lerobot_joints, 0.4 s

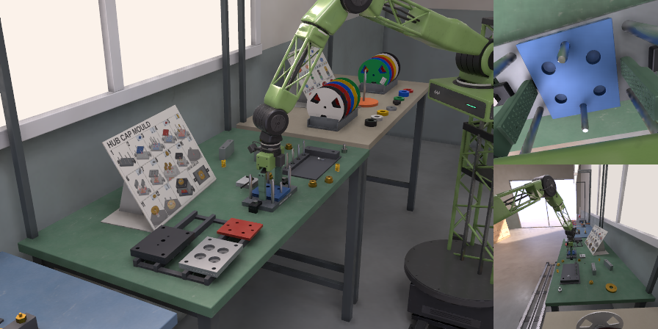R joints -11 64 85 0 31 57, 960 175 31, 0 0 -100, -72 -69 0, 104. Torso joints 816. Base. Camera 1512 1757 788, -27 -89 -37, -96 29 -2
{"j1.pos": -11.0, "j2.pos": 63.6, "j3.pos": 85.2, "j4.pos": -0.2, "j5.pos": 31.3, "j6.pos": 57.2, "grip.pos": 100, "t1.pos": 815.7, "forward.pos": 0.0, "left.pos": 0.0, "turn_left.pos": 0.0}

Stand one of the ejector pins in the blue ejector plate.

{"j1.pos": -10.2, "j2.pos": 59.0, "j3.pos": 88.3, "j4.pos": -0.2, "j5.pos": 32.7, "j6.pos": 56.3, "grip.pos": 61, "t1.pos": 815.7, "forward.pos": -0.1, "left.pos": -0.1, "turn_left.pos": 0.0}
